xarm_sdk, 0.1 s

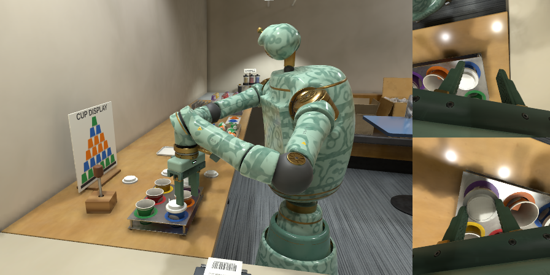R 465 122 89, 0 1 -100, -25 97 1, 47. L 470 339 133, 1 0 -100, 61 79 0, 55. Base. Camera 459 1087 518, -5 -96 -28, -100 6 -1
right.set_servo_cartesian([465.4, 121.7, 89.2, 179.6, 0.0, -165.7])
right.set_gripper_position(365)
left.set_servo_cartesian([470.2, 339.1, 132.6, 179.8, 0.5, 142.5])
left.set_gripper_position(429)
base.move(0.0, 0.0, 0.0)

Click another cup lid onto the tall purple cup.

right.set_servo_cartesian([465.6, 122.0, 78.7, 179.5, 0.1, -165.7])
right.set_gripper_position(335)
left.set_servo_cartesian([470.2, 339.1, 132.6, 179.8, 0.4, 142.5])
base.move(0.0, 0.2, 0.0)
